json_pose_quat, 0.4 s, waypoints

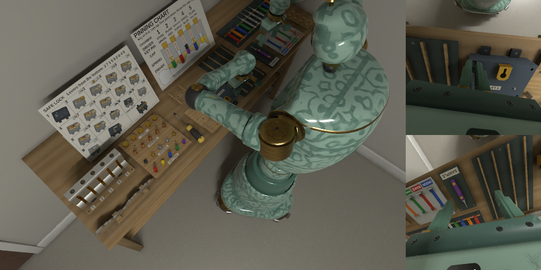R 370 -305 1048, 0 0 -100, 17 99 0, 83. L 342 -56 916, -1 0 -100, 16 99 0, 7. Base. Camera 28 653 1950, 25 -37 -89, -78 -63 4
{"right": {"position": [0.370, -0.305, 1.048], "rotation": [0.001, -0.086, -0.996, 0.002], "gripper": 0.083}, "left": {"position": [0.342, -0.056, 0.916], "rotation": [0.002, -0.078, -0.997, 0.002], "gripper": 0.007}, "base": [0.000, 0.000, 0.000]}

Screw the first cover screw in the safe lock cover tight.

{"right": {"position": [0.370, -0.306, 1.048]}, "left": {"position": [0.343, -0.057, 0.916], "rotation": [0.001, -0.530, -0.848, 0.001], "gripper": 0.000}}
